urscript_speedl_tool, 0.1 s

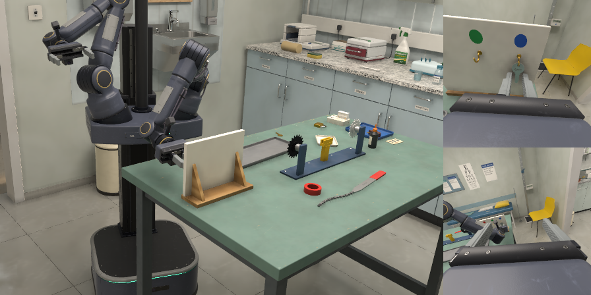R -488 352 1685, 57 7 -82, -82 12 -56, 110. L -64 618 1414, 64 21 -73, -75 0 -66, 22. Base. Camera 712, 2 36 93, 100 -6 0

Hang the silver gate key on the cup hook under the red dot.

speedl(in_tool([0.000, 0.000, 0.000, 0.00, 0.00, 0.00]), a=5) # right
rq_move(0) # right
speedl(in_tool([0.000, 0.000, 0.000, 0.00, 0.00, 0.00]), a=5) # left
rq_move(255) # left
set_base([0.000, 0.000, 0.00])
